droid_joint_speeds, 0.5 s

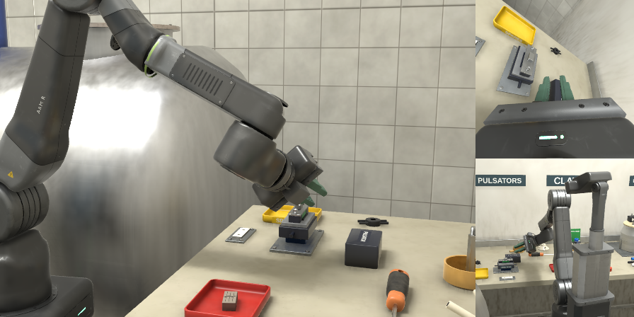R joints 6 33 85 74 56 23, 618 106 117, 46 76 -46, 72 -2 69, 20. Torso joints 318. Camera 661 -903 367, -18 97 -18, 98 18 0

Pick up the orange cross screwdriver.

[-0.07, 0.18, -0.47, -0.84, 0.26, -0.81, 0.82, 0.000]
